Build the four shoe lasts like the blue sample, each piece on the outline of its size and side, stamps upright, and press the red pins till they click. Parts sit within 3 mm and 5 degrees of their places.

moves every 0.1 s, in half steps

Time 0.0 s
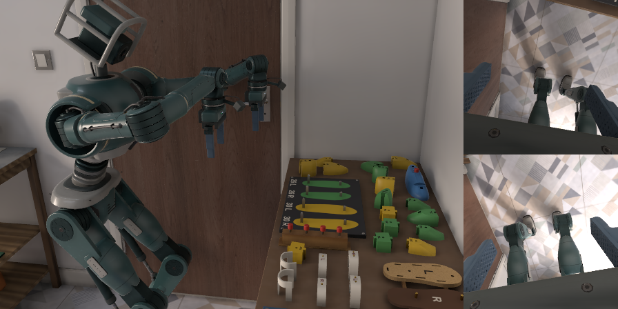C521 R482622576500600500478500402110e446578512 L518626646499600500478500402110e480597705

hold
B500499502
B501496507
B502491514
B503486522
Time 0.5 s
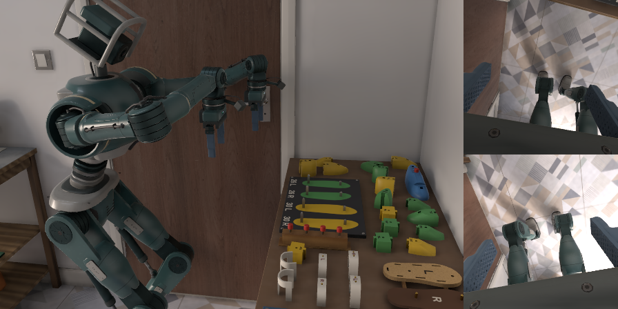C521 R483622576500600500480500402110e448578511 L517626647499600500480500402110e478597705

B504482529
B505478536
B506474541
B506471547
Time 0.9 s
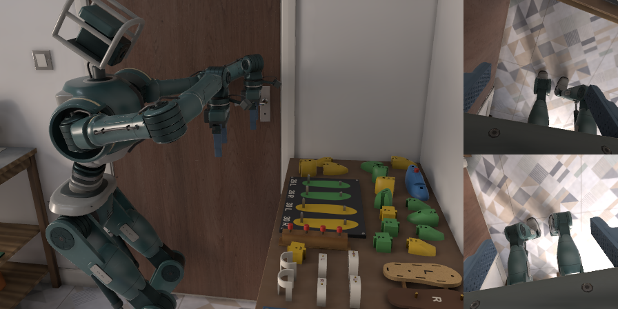C521 R486622577500600500490500401110e458578509 L514626651499600500490500401110e469597705

B507468552
B508466556
B509464559
B510463561
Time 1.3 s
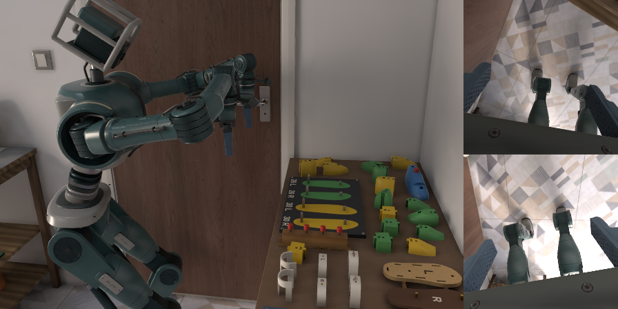C521 R492622579500600500506500400110e475578507 L507626656499600500506500400110e455597703

B510462563
B510461563
B509461564
B509461563
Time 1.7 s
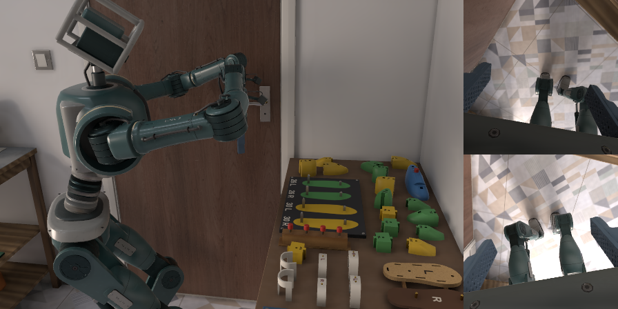C521 R498622582500600500524500403110e495578509 L499626661499600500524500403110e439597697

B509463560
B509465558
B508468554
B507470549
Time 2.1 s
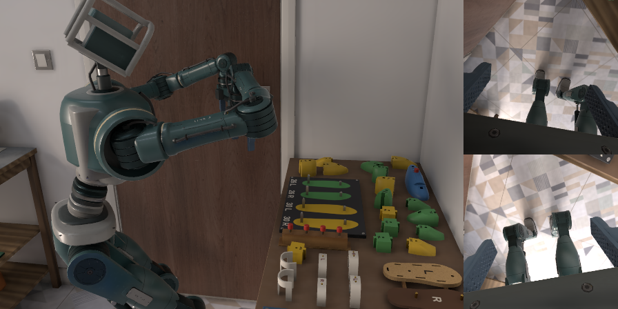C521 R504622586500600500540500408110e512578514 L491626664499600500540500408110e425597690

B506473544
B505476539
B504480533
B503484525
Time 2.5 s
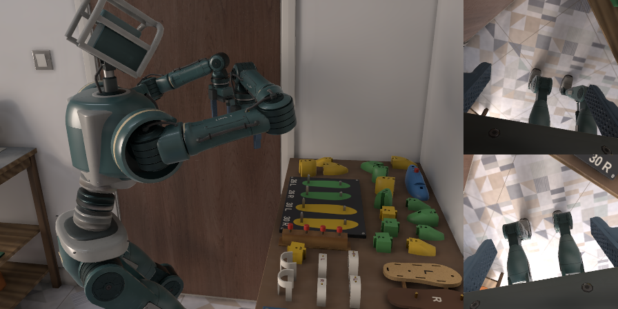C521 R506622590500600500550500414110e523578518 L485626665499600500551500414110e417597683

B503489518
B502493511
B501497505
B500497508
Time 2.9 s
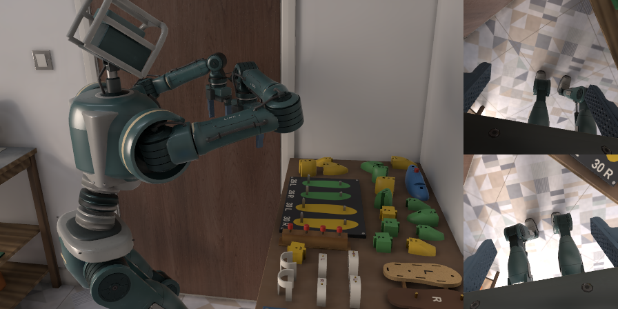C521 R508622591500600500554500416110e527578520 L483626666499600500554500416110e414597681

B501495518
B502490530
B503486541
B504482552
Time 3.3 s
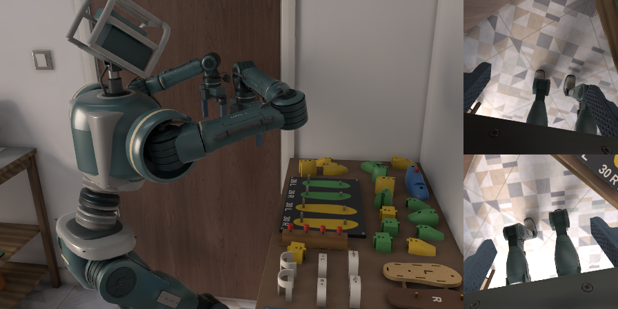C521 R507622596500600500560500420110e532578527 L476626669499600500560500420110e407597678

B505479561
B506477568
B506476574
B507474579
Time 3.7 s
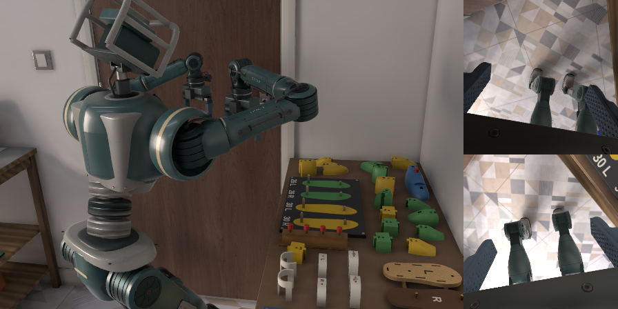C521 R504622607500600500574500433110e541578544 L460626673499600500574500433110e390597669

B507473582
B507473581
B507474580
B507475577
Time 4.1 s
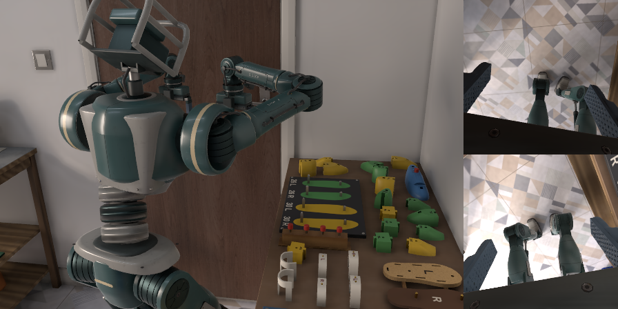C521 R497622620500600500588500452110e548578568 L439626674500600499588500453110e372597653

B506476573
B505478566
B505481557
B504484548
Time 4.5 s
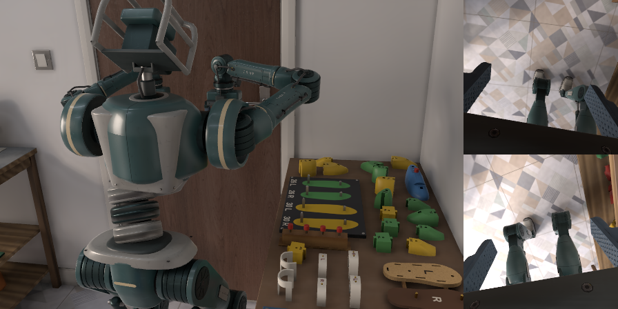C521 R489622629500600500595500470110e550578588 L422626670500600499596500471110e360597638

B503488537
B502491526
B501495514
hold
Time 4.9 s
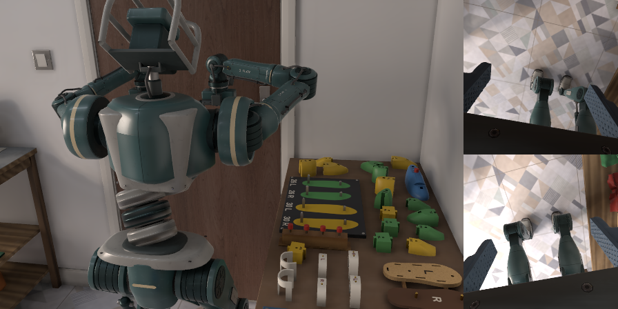C521 R486622633500600500598500478110e549578597 L415626668500600499598500479110e356597630

hold
hold
hold
R510504498500504500500
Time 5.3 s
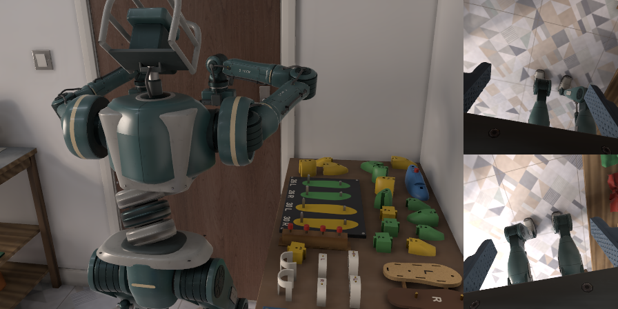C521 R486622633500600500598500478110e549578597 L415626668500600499598500479110e356597630

R526508496500508500460
R559514491500520500460
R593520484500532500460
R619524481500542500465
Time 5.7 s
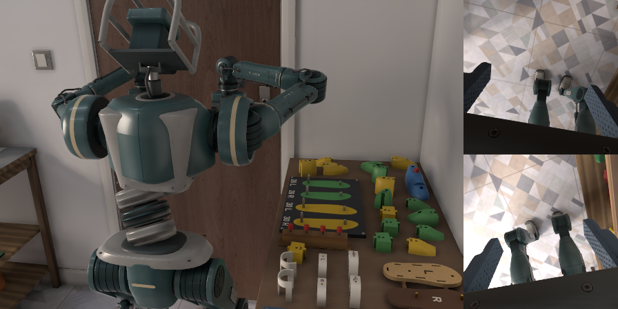C521 R497625631500600500594500465090e558580590 L415626668500600499598500479110e356597630

R628526479500546500500
R632526478500548500500e568520406
R632526478500546500500e557516404
R632524478500546500500
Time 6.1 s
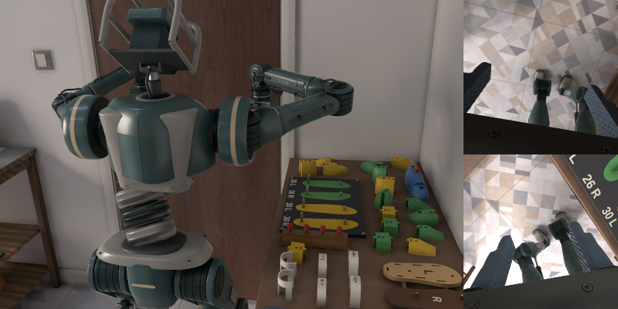C521 R524630626499600500577501436064e573585570 L415626668500600499598500479110e356598630

R630526478500546498500
R634526477498548498500
R632526478500546498500
R632526478500546500500
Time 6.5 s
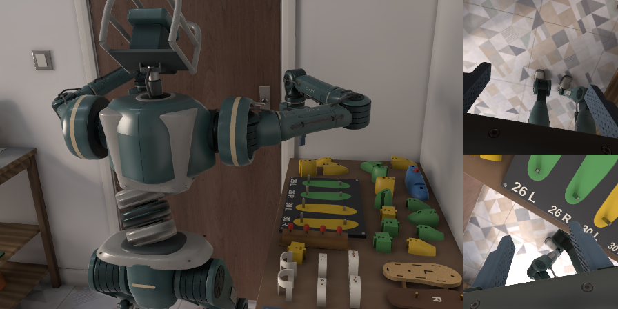C521 R552636621500600500551500414064e579590553 L415626668500600499598500479110e356598630

R632526478500546500500
R632524478500546500500
R630524478500546498500
R632526478500548498500
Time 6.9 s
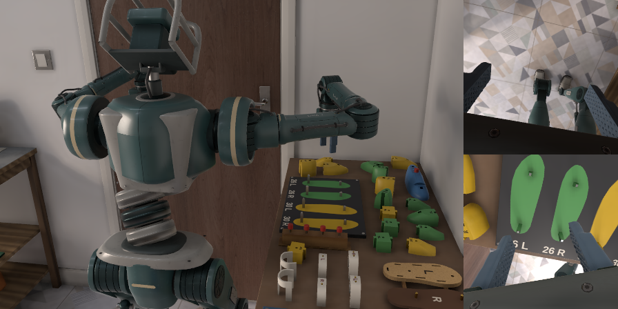C521 R579641616499600500520500402064e581593542 L415626668500600499598500479110e356598630

R632526478500548498500e499502486
R633526480502548500500e500498498
R631526480502546500500e499498513
R629530480500544498500
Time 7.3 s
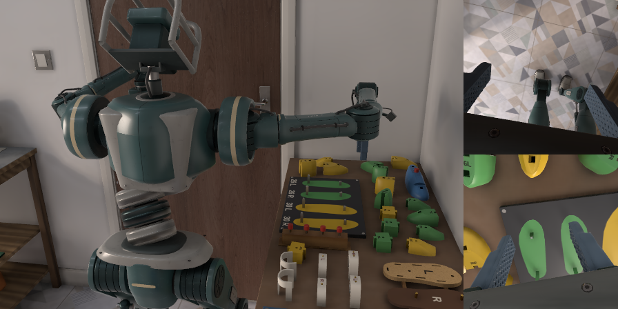C521 R607647610499600500485500401064e581593541 L415626668500600499598500479110e356597630

R621536482500542498500
R590552489500532498500
R558562494502522498500
R526554498502510498500
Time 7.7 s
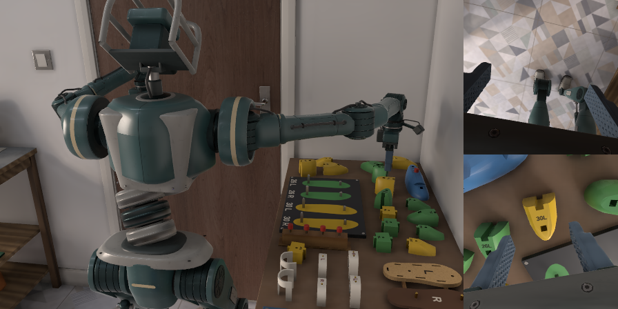C521 R627657607500600500462500408064e580595549 L415626668500600499598500479110e356598630

R509534502
R500516502500500500500
hold
hold
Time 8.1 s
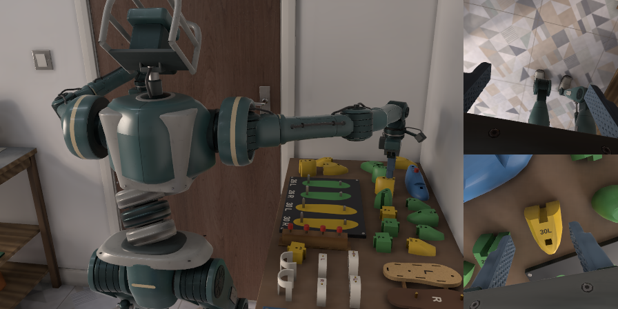C521 R628661606500600500460500408064e580597551 L415626668500600499598500479110e356598630

hold
hold
R499506496
R500512492
R501516494
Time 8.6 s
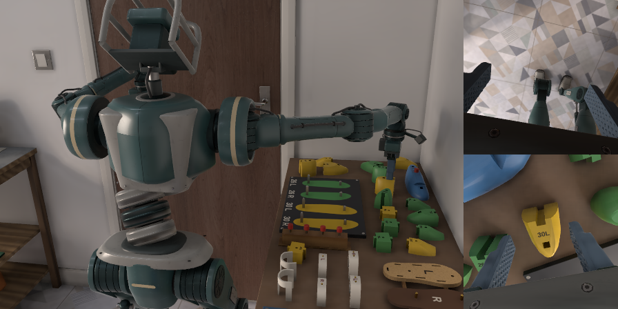C521 R628663605500600500460500408064e580597550 L415626668500600499598500479110e356598630

R500518498
R500536500
R500552500
R500560500
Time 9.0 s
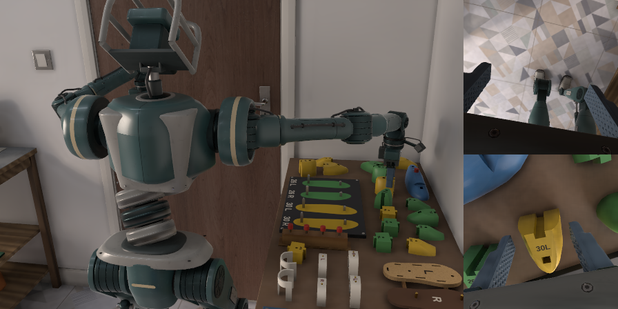C521 R628671605500600500460500408064e579600551 L415626668500600499598500479110e356598630

R498554500
R500542500
R500528500
R500514500
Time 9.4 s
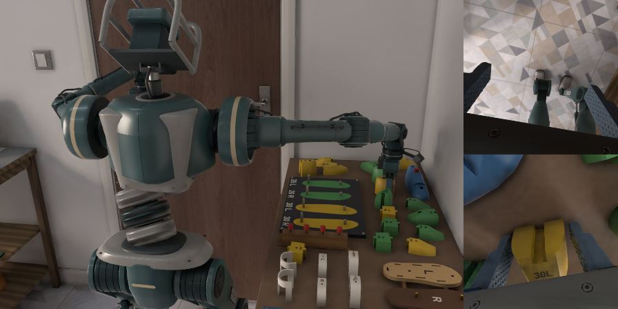C521 R628679605500600500460500408064e579603553 L415626668500600499598500479110e356598630

hold
hold
R500500500498500500475
hold
R500500500500500500500
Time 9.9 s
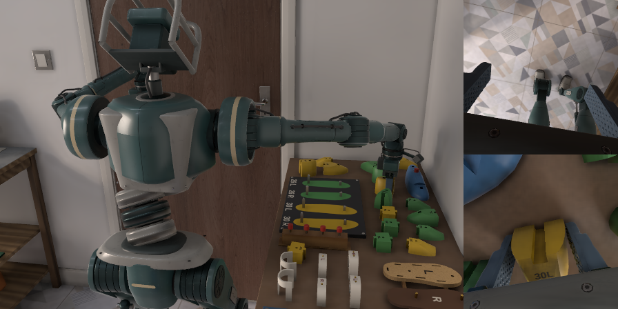C521 R628679605500600499461499408053e578603554 L415626668500600499598500479110e356598630

hold
hold
hold
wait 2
R500486500
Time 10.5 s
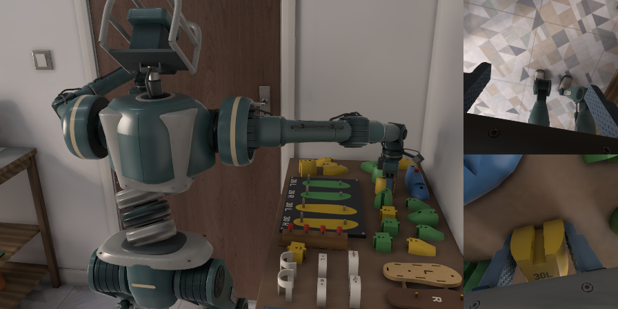C521 R628679605500600499460500408052e578603553 L415626668500600499598500479110e356598630

R500470500
R500436500
R500408500
R495394497
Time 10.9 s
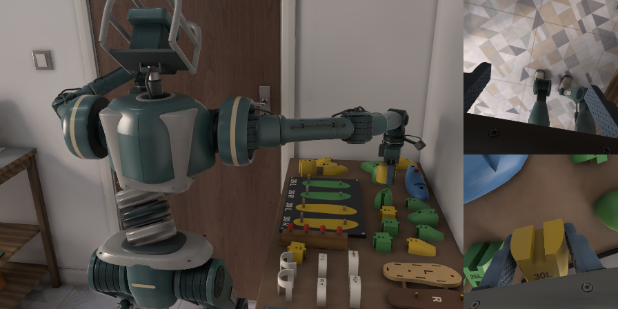C521 R628665605500600500460500408052e580599550 L415626668500600499598500479110e356598630

R484400493500498500500
R458430485500496500500
R427462473500494500500
R400486464498492500500
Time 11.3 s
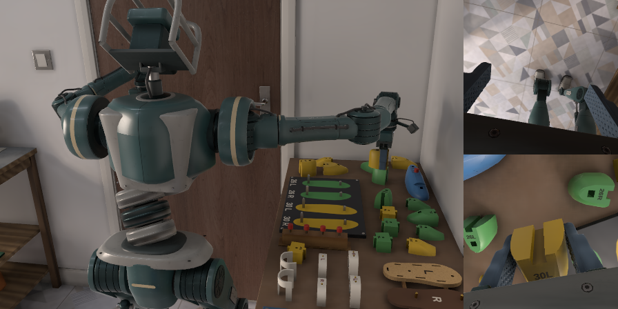C521 R617652601501600500463500407052e581595539 L415626668500600499598500479110e356598630

R384496457498490502500
R376502455500490502500
R375502453500490502500
R373502454498490502500
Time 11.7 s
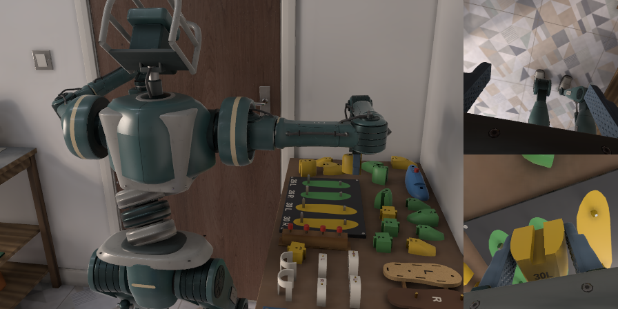C521 R592652592501600500470501405052e579595521 L415626668500600499598500479110e356598630

R376502455498490502500e487506448 Le500500498
R376502455500490502500
R380504456500490502500
R394516462498492502500
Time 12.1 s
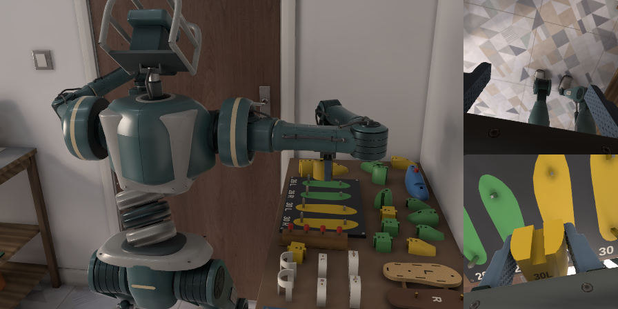C521 R567652584501600500477501403052e576595511 L415626668500600499598500479110e356597630

R411534468498494502500
R442550480498496502500
R474554491
R491544498
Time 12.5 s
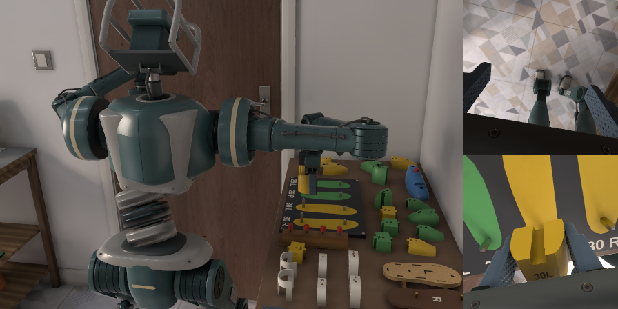C521 R556662580500600499479500402052e576595510 L415626668500600499598500479110e356597630

R498528498
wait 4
R500500500
hold
hold
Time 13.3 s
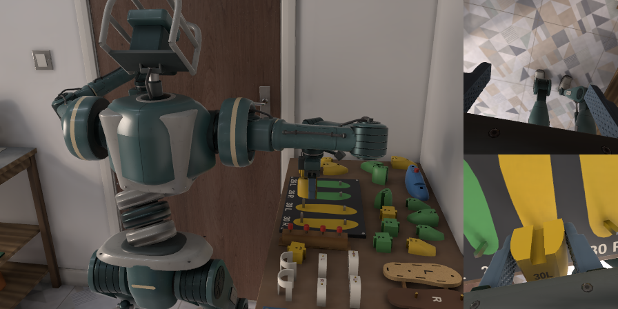C521 R556664580500600500479500402052e576595510 L415626668500600499598500479110e356597630

R495504503500502502500
R491510506
R493512506500502502500
R497512503
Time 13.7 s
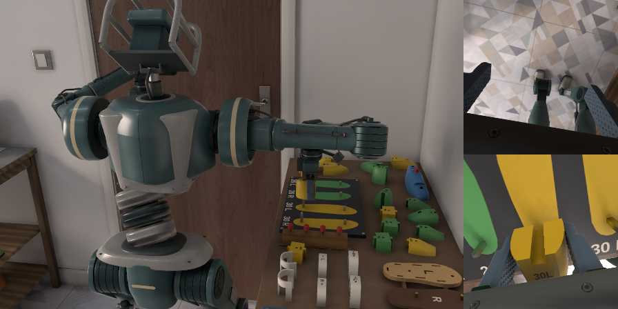C521 R555666581499600500478500402052e577595512 L415626668500600499598500479110e356597630

R498514500
R498518500
R500522500
R500528500
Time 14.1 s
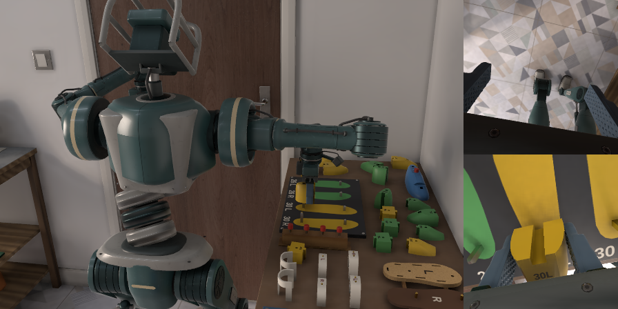C521 R555670581499600500478500403052e577595513 L415626668500600499598500479110e356597630

R498530500
R498528500
R498520500
R498516500
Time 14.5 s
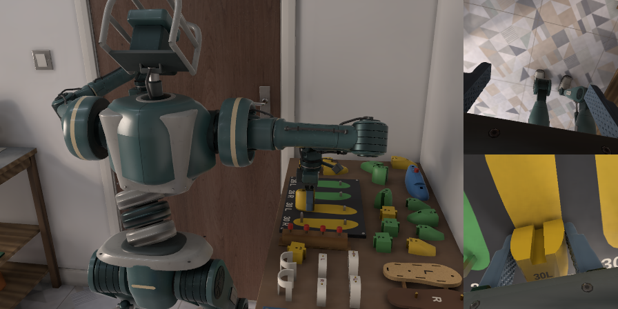C521 R555675581499600500478500402052e578595515 L415626668500600499598500479110e356597630

hold
hold
hold
R500500500500500500500
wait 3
R500500500500500500510
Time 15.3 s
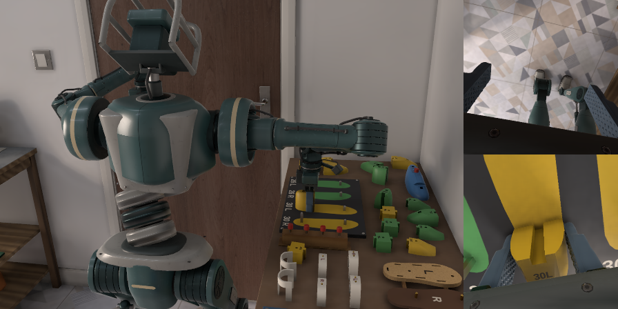C521 R555676581499600500478500402052e578595515 L415626668500600499598500479110e356598630

hold
hold
hold
hold
hold
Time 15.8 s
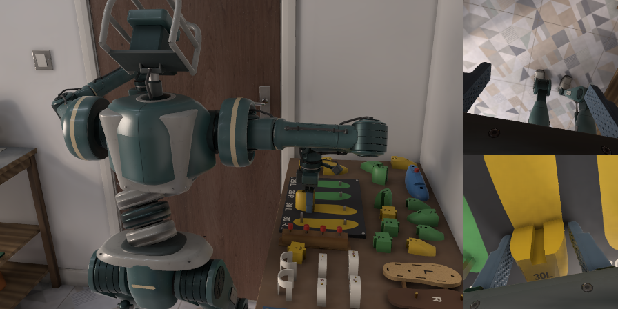C521 R555676581499600500478500402062e578595515 L415626668500600499598500479110e356597630

R500488500
R498470500
R498436500
R500408500500502500500
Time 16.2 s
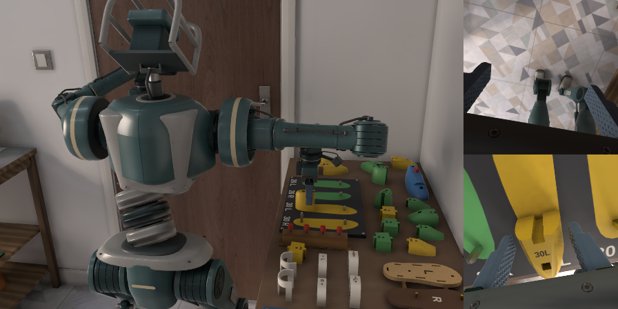C521 R555667581500600500478500403062e577595513 L415626668500600499598500479110e356597630

R506404499500506500500
R518420498500516500500
R541450499500540502500
R566480502500564500500
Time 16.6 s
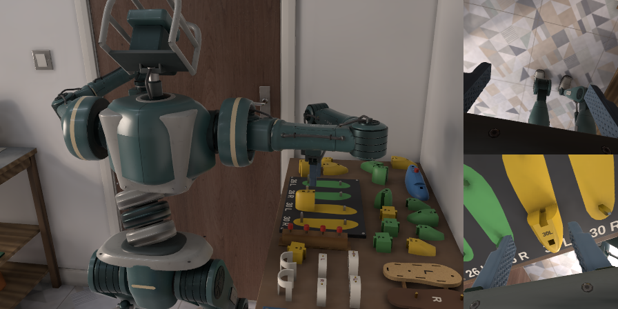C521 R560653581499600501459500409062e576594508 L415626668500600499598500479110e356597630

R584496502500580500500
R592500501500588500500e499506494
R594500500500592500500
R595500502500592500500
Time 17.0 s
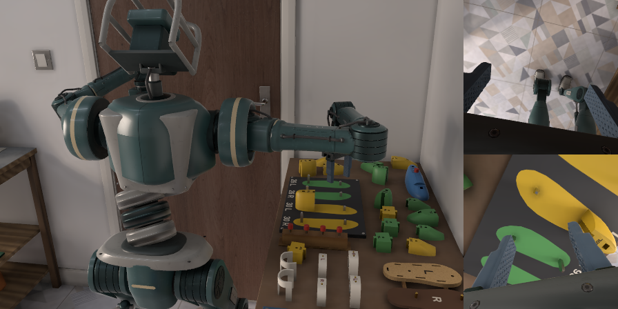C521 R579653581499600501412500452062e575594507 L415626668500600499598500479110e356597630

R597502502498592500500
R597502502500592498500
R595504502500592498500
R593510503500590498500
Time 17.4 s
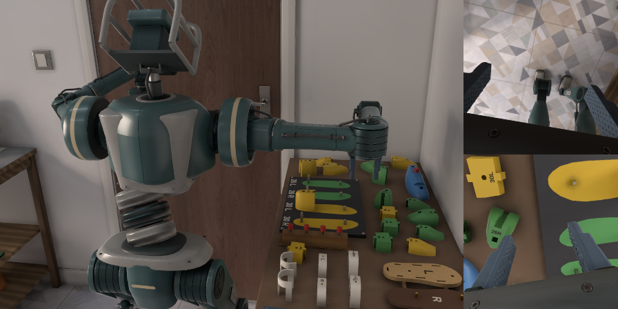C521 R599653581500600500401499516062e576594510 L415626668500600499598500479110e356597630

R588526501500586500500
R578540502500576500500
R553536501500552500500
R529524502500528498500
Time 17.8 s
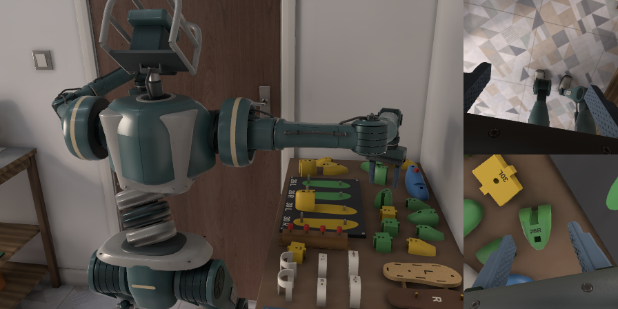C521 R614660581499600500420499560062e578594516 L415626668500600499598500479110e356597630

R513510501500512498500
R504504499
hold
hold
hold
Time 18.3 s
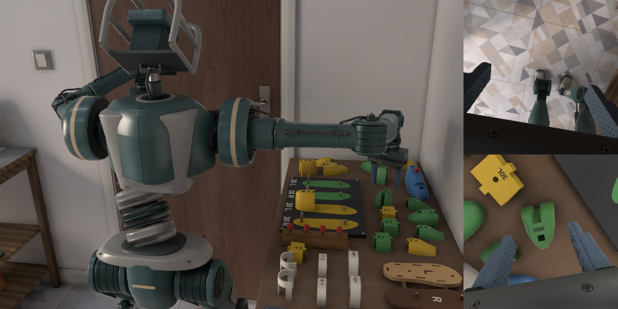C521 R614661581500600500421500562062e578595517 L415626668500600499598500479110e356597630

R500514498
R499530496500500498500
R499546496
R500556498
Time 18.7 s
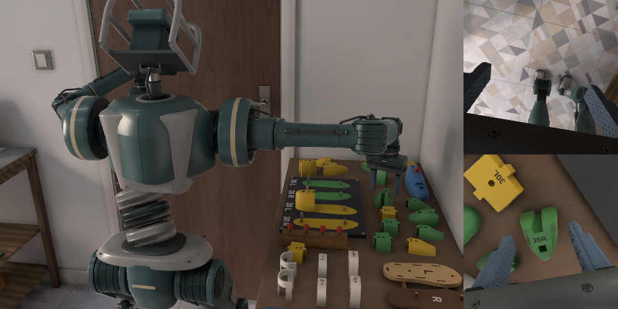C521 R614668580501600500421501562062e578595517 L415626668500600499598500479110e356597630

R500558500
R498552502
R500540500
R500528500
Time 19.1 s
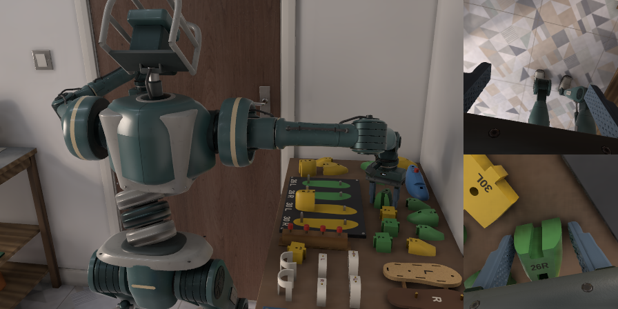C521 R614678580501600500421501562062e579596520 L415626668500600499598500479110e356597630

R500514500
hold
hold
R500500500500500500474
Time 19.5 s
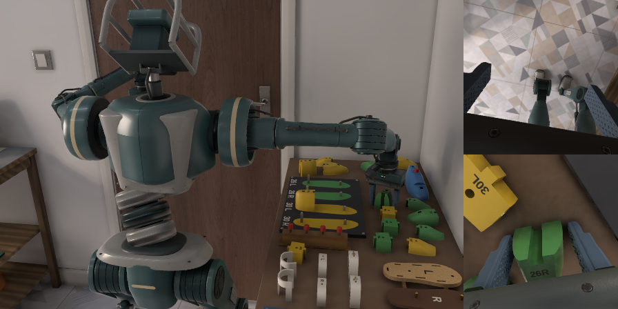C521 R614679580501600500421501562061e579596521 L415626668500600499598500479110e356597630

R500500500
hold
hold
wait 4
R500486500
